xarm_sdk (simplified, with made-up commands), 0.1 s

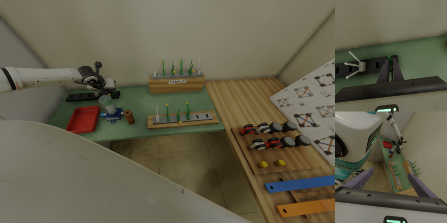R 268 -194 416, 17 80 -57, 92 8 39, 128. L 503 583 38, 47 27 -84, 50 -87 0, 13. Base. Head 24 51. Camera 139 31 530, 57 25 -78, 41 -91 0
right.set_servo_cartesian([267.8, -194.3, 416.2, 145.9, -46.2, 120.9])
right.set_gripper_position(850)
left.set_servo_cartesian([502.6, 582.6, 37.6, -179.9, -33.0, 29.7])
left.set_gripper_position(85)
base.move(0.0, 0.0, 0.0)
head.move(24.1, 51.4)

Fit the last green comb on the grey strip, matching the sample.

right.set_servo_cartesian([267.7, -194.3, 416.2, 145.9, -46.2, 120.9])
left.set_servo_cartesian([502.5, 582.7, 42.7, -179.9, -33.0, 29.7])
left.set_gripper_position(0)
